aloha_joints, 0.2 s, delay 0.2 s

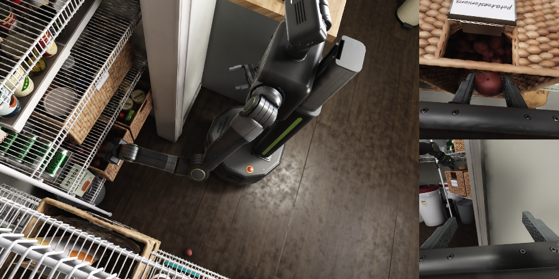R joints -46 3 103 -62 54 -129, 230 -158 605, 79 60 -7, 61 -79 3, 110. L joints 20 38 69 44 -46 -10, 653 498 645, 73 1 -68, -1 100 -1, 46. Torso joints 544. Camera 205 751 1930, 1 -36 -93, -92 -36 13
[0.346, 0.662, 1.198, 0.770, -0.795, -0.179, 0.42, -0.808, 0.061, 1.796, -1.076, 0.940, -2.246, 1.00, 0.544]

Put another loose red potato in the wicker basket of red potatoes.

[0.542, 0.567, 0.773, 0.847, -0.629, -0.443, 0.39, -0.809, 0.061, 1.796, -1.075, 0.942, -2.248, 1.00, 0.544]
